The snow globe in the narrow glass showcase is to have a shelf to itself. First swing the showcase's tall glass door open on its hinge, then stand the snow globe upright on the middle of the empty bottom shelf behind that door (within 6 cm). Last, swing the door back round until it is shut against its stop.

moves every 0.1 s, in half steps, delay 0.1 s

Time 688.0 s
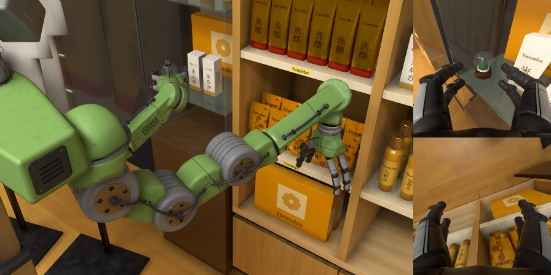C535 R574698486500600500447500585126t518426647i518574647m482574647r482426647e509651446 L459682608486521597599500514068t518542647i518458647m482459647r482541647e411692501

L496504525
L493510546
L492512562
L490512569
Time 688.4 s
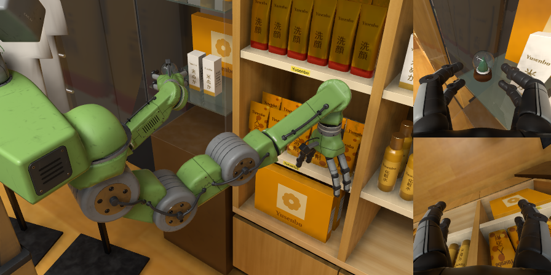C535 R574698486500600500447500585126t518426647i518574647m482574647r482426647e509651446 L459683615486521597599500514068t518542647i518458647m482459647r482541647e412689506

L490512566
L490510556
L491508543
L494504529
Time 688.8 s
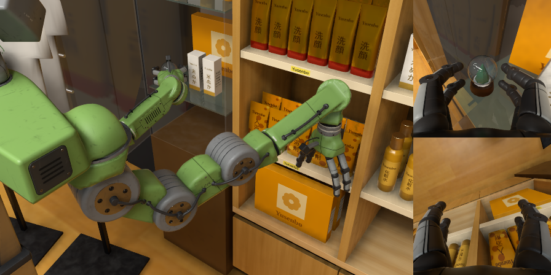C535 R574698487500600500447500585126t518426647i518574647m482574647r482426647e509651446 L457686628486521597599501515068t518542647i518458647m482459647r482541647e413684513

L494502519
hold
hold
L499498498
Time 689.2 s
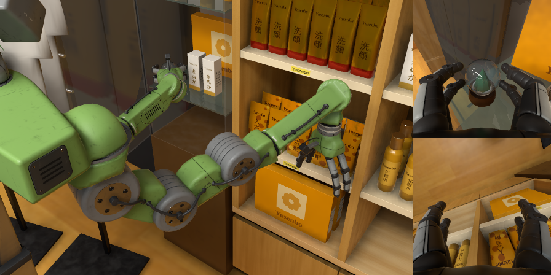C535 R574698486500600500447500585126t518426647i518574647m482574647r482426647e509651446 L457687632486521597599500514068t518542647i518458647m482459647r482541647e413683515

hold
Lt500497500i500503500m500503500r500497500
Lt500495500i500505500m500505500r500495500
Lt500495500
Lt500495500i500505500m500505500r500495500
Lt500495500i500505500m500505500r500495500
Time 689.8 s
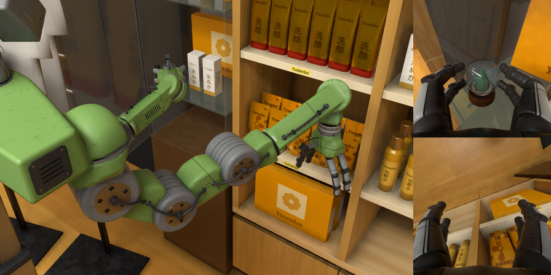C535 R574698486500600500447500585126t518426647i518574647m482574647r482426647e509651446 L457687632486521597599500514059t518537647i518462647m482463647r482537647e413683515

Lt500495500i500505500m500505500r500495500
Lt500495500i500505500m500505500r500495500
Lt500500499i500501500m500505500r500495500
Lt500498500i500502500m500502500r500498500
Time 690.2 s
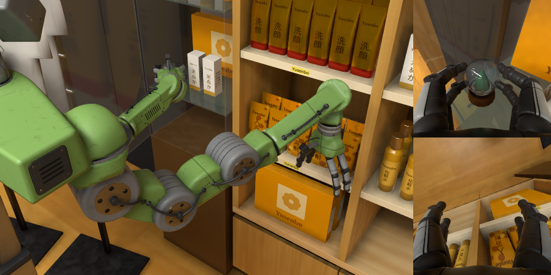C535 R574698486500600500447500585126t518426647i518574647m482574647r482426647e509651446 L457687632486521597599500514049t519532647i518467647m482469647r482531646e413683515

Lt500489498i500515497m500514497r500487497
Lt500480495i500527492m500526492r500474492
Lt500475492i500535488m500534487r500466488
hold
L498494497
L498490494
L500484483
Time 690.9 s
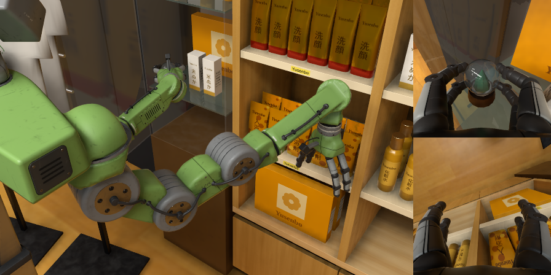C535 R574698487500600500447500585126t518426647i518574647m482574647r482426647e509651446 L457686631486521597599500514047t519531646i518468646m482470646r482530646e413683514

L502480469
L505484448
L508488431
L510494417
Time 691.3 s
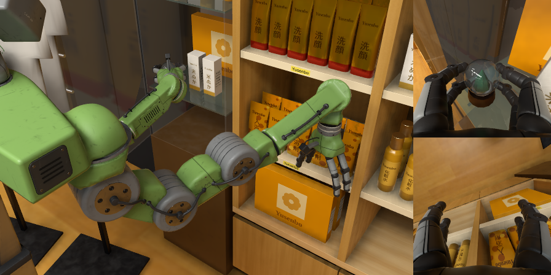C535 R574698486500600500447500585126t518426647i518574647m482574647r482426647e509651446 L458684621487521597599500514047t519531646i518468646m482470646r482530646e412687508

L511494411
L511496411
L511496411
L510498414
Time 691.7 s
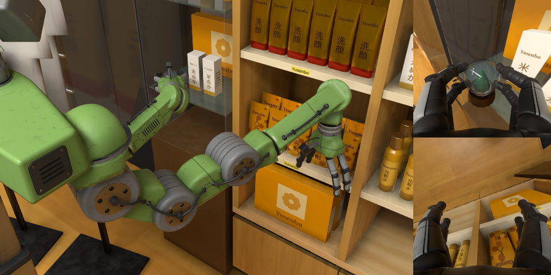C535 R574698486500600500447500585126t518426647i518574647m482574647r482426647e509651446 L461683601487521597599500513047t519531646i518468646m482470646r482530646e410693498

L511498421
L507498441
L504498460
L499498481
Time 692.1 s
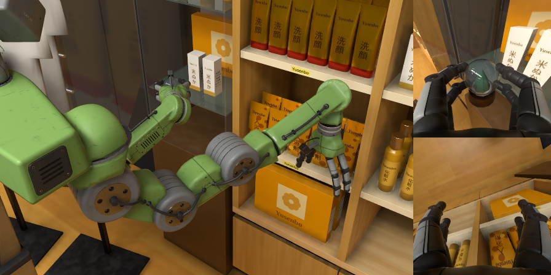C535 R574698486500600500447500585126t518426647i518574647m482574647r482426647e509651446 L463683590487521597599500514047t519531646i518468646m482470646r482530646e409696492

hold
hold
hold
R496500498 L499500498
R496508498e504508502 L499506498e504510502
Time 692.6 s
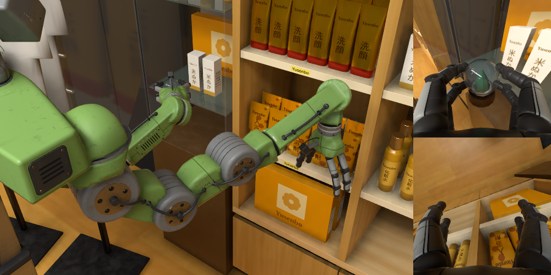C535 R574698486500600500447500585126t518426647i518574647m482574647r482426647e509651446 L463683589486521597599500514047t519531646i518468646m482470646r482530646e409696491

R496518498e504520502 L497518500e504522502
R497530500e504530502 L497530500e502532503
R497538500e502538503 L497538500e501538502
R497546500e502546503 L497548500e500544500
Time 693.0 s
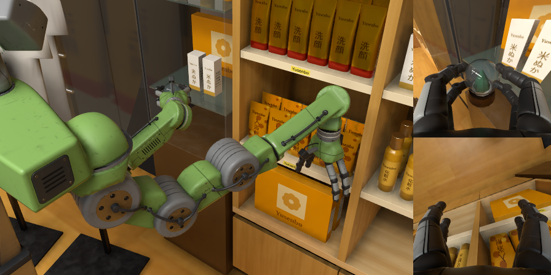C535 R574705486500600500447500585126t518426647i518574647m482574647r482426647e509657446 L463689589486521597599500514047t519531646i518468646m482470646r482530646e409702491

R496550498e502552503 L497552500e500546500
R496550498e502550503 L497550500e501546502
R496548498e502548503 L497546500e501546502
R497544500e502546503 L497544500e503546500
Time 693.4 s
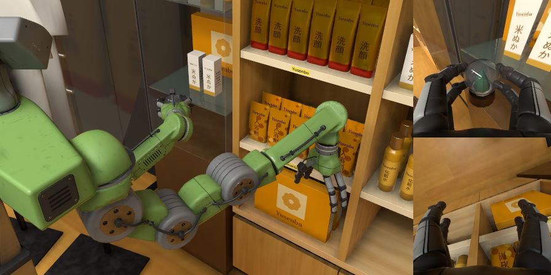C535 R574716486500600500447500585126t518426647i518574647m482574647r482426647e509668446 L463700589486521597599500514047t519531646i518468646m482470646r482530646e409712491

R497542500e502544503 L497542500e503544500
R497542500e502544503 L497542500e503544500
R497542500e502544503 L499542498e503544500
R496542498e502546503 L499544498e503544500
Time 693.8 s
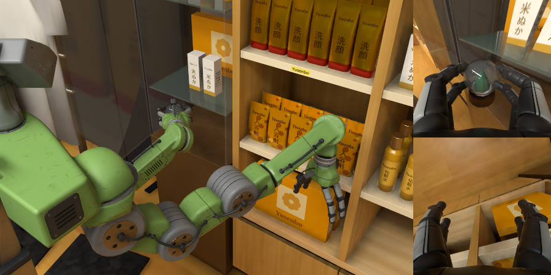C535 R574726486500600500447500585126t518426647i518574647m482574647r482426647e509678446 L463710589486521597599500514047t519531646i518468646m482470646r482530646e409722491

R496542498e502544503 L497542500e501544502
R497542500e502544503 L497542500e501544502
R497542500e502542503 L497542500e501544502
R497542500e502544503 L497542500e501544502
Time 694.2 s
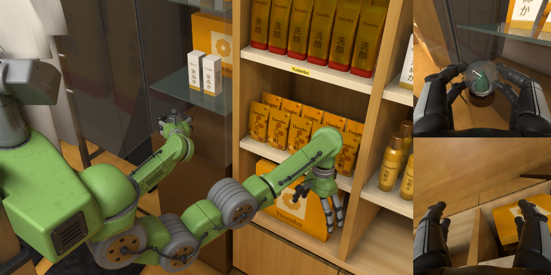C535 R574735486500600500447500585126t518426647i518574647m482574647r482426647e509687446 L463719589486521597599500514047t519531646i518468646m482470646r482530646e409731491

R497542500e502546503 L497542500e501544502
R497540500e502544503 L497542500e503544500
R496542498e501544502 L499544498e503544500
R496542498e501544502 L499542498e503544500
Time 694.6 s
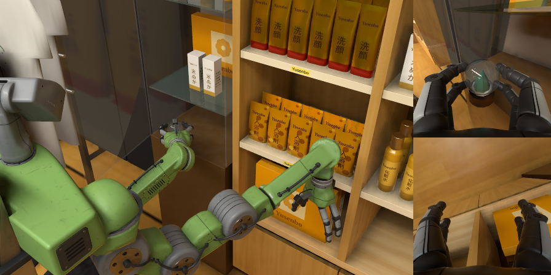C535 R574744486500600500447500585126t518426647i518574647m482574647r482426647e509696446 L463729589486521597599500514047t519531646i518468646m482470646r482530646e409741491

R497538500e502542503 L497538500e503542500
R497530500e504534502 L497530500e504538502
R497520500e502524503 L497520500e504528502
R499508498e502512503 L499508498e504514502
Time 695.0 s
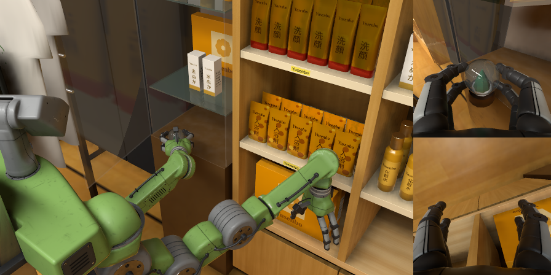C535 R573752486500600500447500585126t518426647i518574647m482574647r482426647e509704446 L463736589486521597599500514047t519531646i518468646m482470646r482530646e409749491

hold
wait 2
L497500500
hold
L503500508502502499500i501533488m501532488r501468488
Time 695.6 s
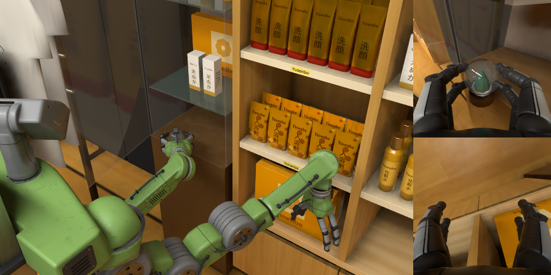C535 R574752486500600500447500585126t518426647i518574647m482574647r482426647e509704446 L463736589486521597599500514047t519531646i518468646m482470646r482530646e409749491

L513500518502506499500i501533488m501532488r501468488
L528502536500514500500i501533488m501532488r501468488
L545502557500522500500i501533488m501532488r501468488
L554500570500528500500i501533488m501532488r501468488
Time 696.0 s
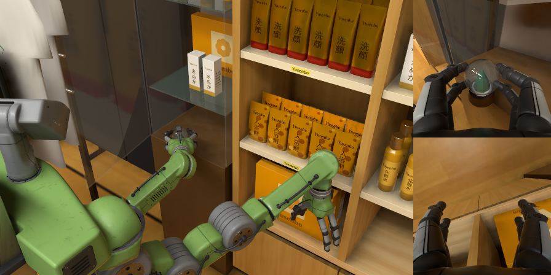C535 R574752486500600500447500585126t518426647i518574647m482574647r482426647e509704446 L470737597495521598600500505047t519531646i518468646m482470646r482530646e411748495

L557502574500530500500i501533488m501532488r501468488
L559502576499530498500i501533488m501532488r501468488
L560502578499532498500i501533488m501532488r501468488
L560502578502532499500i501533488m501532488r501468488
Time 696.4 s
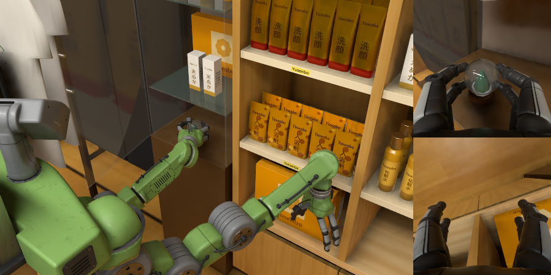C535 R574752486500600500447500585126t518426647i518574647m482574647r482426647e509704446 L483738613514521597599500485047t519531646i518468646m482470646r482530646e415741505

L559502576502532499500i501533488m501532488r501468488
L552504566499528498500i501533488m501532488r501468488
L542504553499524498500i501533488m501532488r501468488
L527508535500516500500i502533488m502532488r501468488
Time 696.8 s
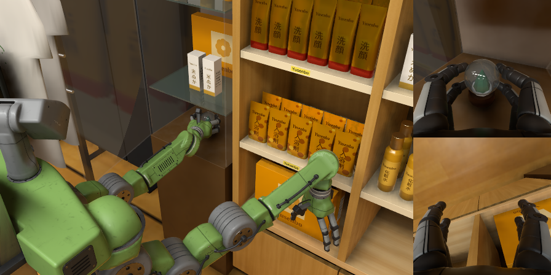C535 R574752486500600500447500585126t518426647i518574647m482574647r482426647e509704446 L495739627532521592594500467047t519531646i518468646m482470646r482530646e419731515

R496498498 L512512516500510500500i502533488m502532488r502468488
L503510505i502533488m502532488r502468488
L498506501i502533488m502532488r502468488
Li502533488m502532488r502468488
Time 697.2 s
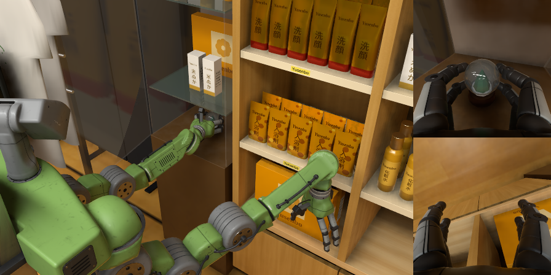C535 R574752486500600500447500585126t518426647i518574647m482574647r482426647e509705446 L497742629536521591593500463047t519531646i518468646m482470646r482530646e420729518

Li502533488m502532488r502468488
Li502533488m502532488r502468488
Li502533488m502532488r502468488
Lt499479493i502530490m502529490r502471489
Lt500490498i501514497m501514497r501486497
Lt500501500i500500501m500500501r500500501
Li500499500m500499500r500501500
L497500500t500501500i500499500m500499500r500501500
Lt500501500i500499500m500499500r500501500
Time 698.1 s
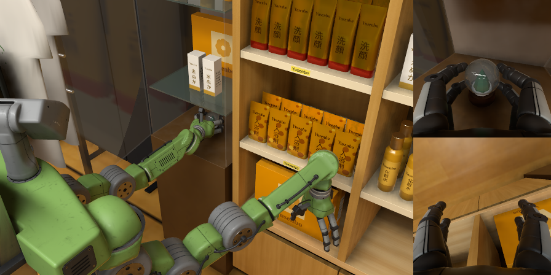C535 R574752486500600500447500585126t518426647i518574647m482574647r482426647e509705446 L497742629536521591593500463052t519534647i518466647m482467647r482533647e420729518

Lt500503500i500497500m500497500r500503500
Lt500508500i500492500m500491500r500509500
Lt499508500i500492500m500492500
Lt499504500i500496500r500506500
L498496497m500498500r500502500
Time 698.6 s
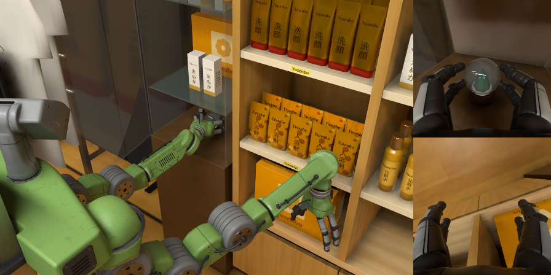C535 R574752486500600500447500585126t518426647i518574647m482574647r482426647e509705446 L497742629536521591593500463067t519541647i518459647m482460647r482540647e420729518

L496496491
L491496484
L484494467
L475492451
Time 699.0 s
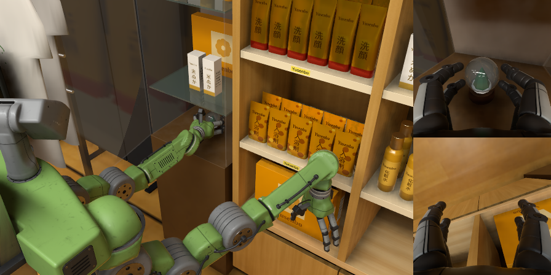C535 R574752486500600500447500585126t518426647i518574647m482574647r482426647e509705446 L496742626536521591593500463067t518541647i518459647m482459647r482541647e418733515

L465492439500496500500
L454492432500494500500
L444494427502490499500
L431498426502486499500
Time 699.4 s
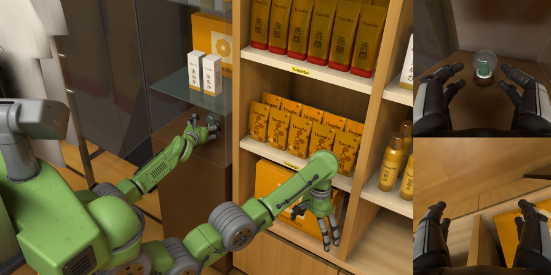C535 R574752486500600500447500585126t518426647i518574647m482574647r482426647e509704446 L489740614534521592594500465067t518541647i518459647m482459647r482541647e410744504

L424498424500484500500
L421498423500484500500
L421498423500482500500
L421498423500482500500
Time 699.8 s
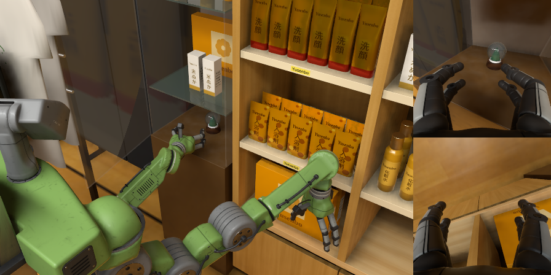C535 R574752486500600500447500585126t518426647i518574647m482574647r482426647e509704446 L473740598525521595597500474066t518541647i518459647m482459647r482541647e399753491

L421498423500482500500
L421498423500482500500e451528449
L421498423500482500500e453524450
L420498424501480502500e449518453
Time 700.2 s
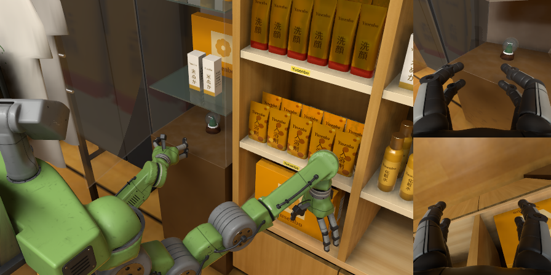C535 R574752486500600500447500585126t518426647i518574647m482574647r482426647e509705446 L456740582514521597599500485066t518541647i518459647m482459647r482541647e388759480

L421498423501480502500e448512454
L421498423500482500500e446510458
L421498423500482500500e445508463
L421500423500482500500e444506466
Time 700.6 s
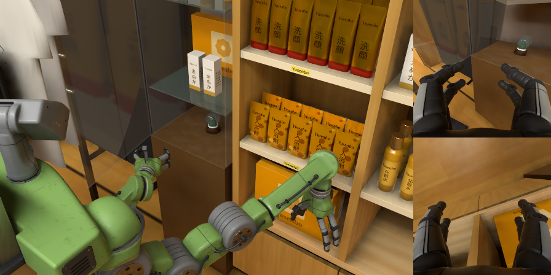C535 R573752486500600500447500585126t518426647i518574647m482574647r482426647e509705446 L440740566503521598600500497066t518541647i518459647m482459647r482541647e375761471

L421500423500480500500
L420498424500480500500
L420498424500482500500
L420500424500482500500
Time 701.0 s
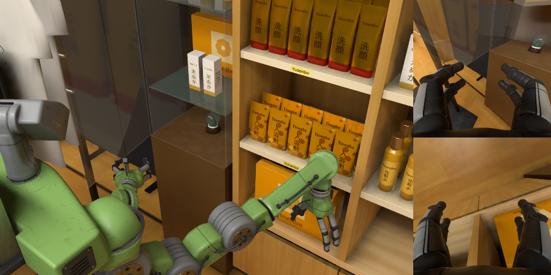C535 R573752486500600500447500585126t518426647i518574647m482574647r482426647e509705446 L423739550492521597600500509066t518541647i518459647m482459647r482541647e361760465

L422500431501482502500
L421498441501484502500
L421498458500488500500
L423500474500492500500
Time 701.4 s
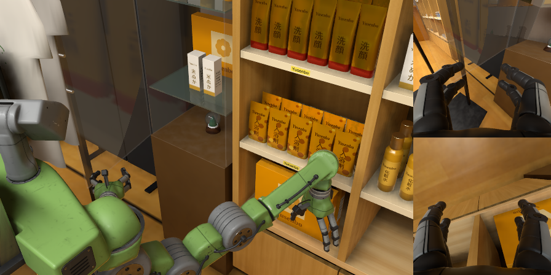C535 R573752486500600500447500585126t518426647i518574647m482574647r482426647e509705446 L406739536482521596598500518066t518541647i518459647m482459647r482541647e346757464

L436500489500494500500
L456500497
L476500500e485500493
L490500500e498506497
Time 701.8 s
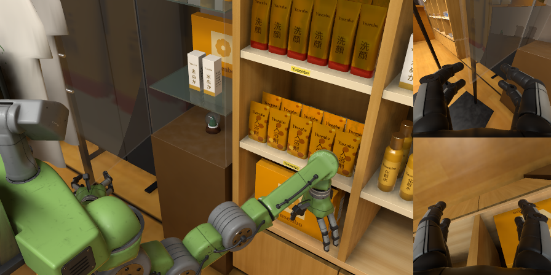C535 R573752486500600500447500585126t518426647i518574647m482574647r482426647e509705446 L395739534480521596598500521066t518541647i518459647m482459647r482541647e337754462

hold
hold
hold
hold
hold
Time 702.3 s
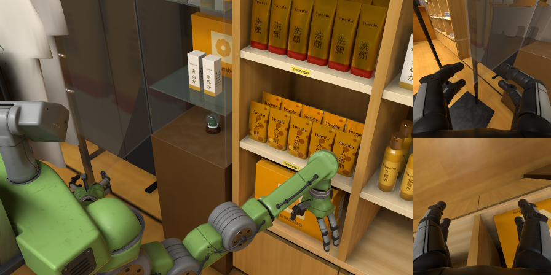C535 R573752486500600500447500585126t518426647i518574647m482574647r482426647e509705446 L394739534479521596598500521066t518541647i518459647m482459647r482541647e337755462

L500500500
hold
L499500498
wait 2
L491500509
L487500519
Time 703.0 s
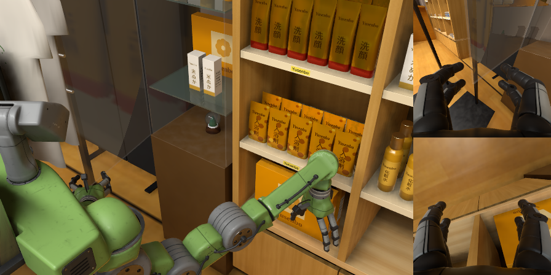C535 R573752486500600500447500585126t518426647i518574647m482574647r482426647e509705446 L394740535479521596598500521066t518541647i518459647m482459647r482541647e337755461

L483500534
L485500545
L495498548
L510498539
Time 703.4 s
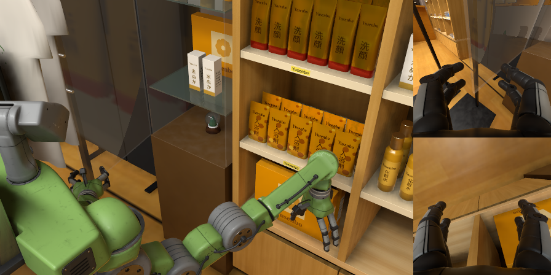C535 R573752486500600500447500585126t518426647i518574647m482574647r482426647e509705446 L392740543479521595598500522066t518541647i518459647m482459647r482541647e340756454

L529498521
L546500499
L564500479500506500500
L579500466500510500500
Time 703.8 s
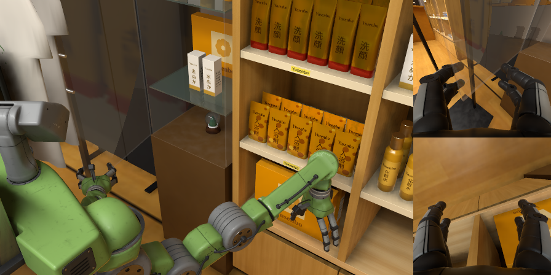C535 R573752486500600500447500585126t518426647i518574647m482574647r482426647e509705446 L401740544480521596598500520066t518541647i518459647m482458647r482541647e348759459

L589500464500514500500m500502500
L595498465500518500500
L599498470500522500500
L601498473499524498500
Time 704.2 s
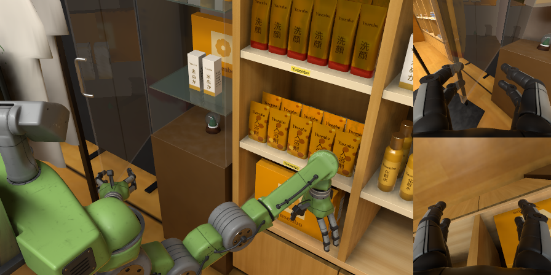C535 R573752486500600500447500585126t518426647i518574647m482574647r482426647e509705446 L421740537492521597600501509066t518541647i518459647m482458647r482541647e358760466

L601500480499524498500
L602500485500526500500
L602500492500526500500
L603498496500528497500
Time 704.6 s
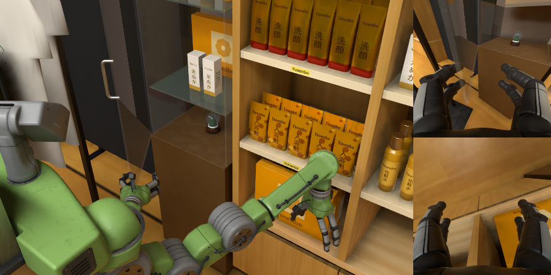C535 R573752486500600500447500585126t518426647i518574647m482574647r482426647e509705446 L443740534508521597600501492066t518541647i518459647m482459647r482541647e370761467

L602498502500528497500
L601498507499528498500
L598498517500528500500
L594500522500528500500
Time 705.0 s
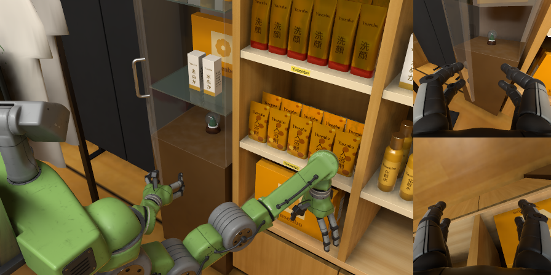C535 R574752486500600500447500585126t518426647i518574647m482574647r482426647e509705446 L465740535525521594597500474067t518541647i518458647m482459647r482541647e381761469

L587500527500526500500
L579498532499526498500
L571498535499524498500
L565498537499522498500
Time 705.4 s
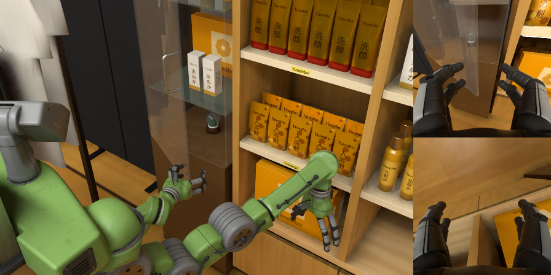C535 R574752486500600500447500585126t518426647i518574647m482574647r482426647e509705446 L483740541541521589591500458066t518541647i518459647m482459647r482541647e389760472

L558498537502522499500
L551500537502520499500
L543500536500516500500
L537496535499514498500
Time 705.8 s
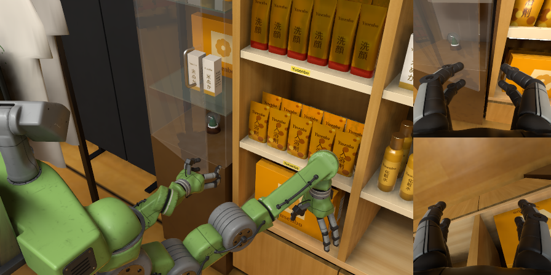C535 R574752486500600500447500585126t518426647i518574647m482574647r482426647e509705446 L495740549551521583585500447066t518541647i518459647m482459647r482541647e396758476

L530498532499514498500
L526500530500512500500
L522500528502510499500
L520498525502508499500
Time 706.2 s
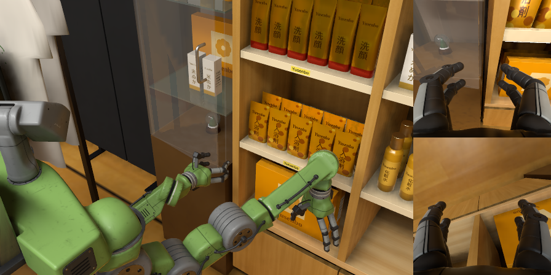C535 R574752486500600500447500585126t518426647i518574647m482574647r482426647e509705446 L502740555558521579580500441066t518541647i518459647m482459647r482541647e399756479

L516498523
L514496520
L512500516
L510498515
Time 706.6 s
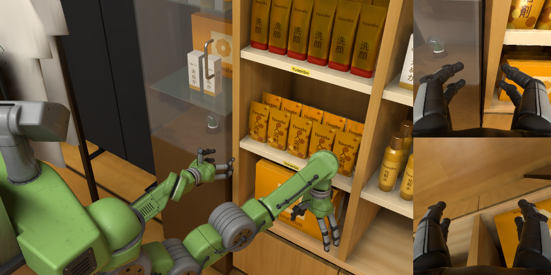C535 R574752486500600500447500585126t518426647i518574647m482574647r482426647e509705446 L506739559560520578579500439066t518541647i518459647m482459647r482541647e402755482

L505500511
L503498508
hold
L502498503
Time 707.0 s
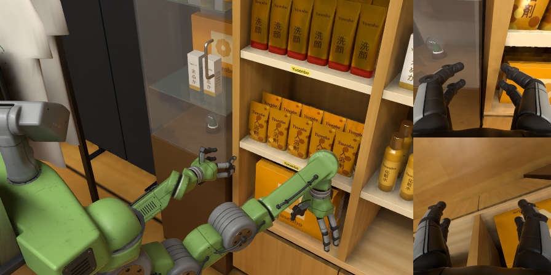C535 R573752486500600500447500585126t518426647i518574647m482574647r482426647e509705446 L506740561559520578580500440066t518541647i518459646m482459647r482541647e403755482

hold
hold
L493496493
L482494478i500500501
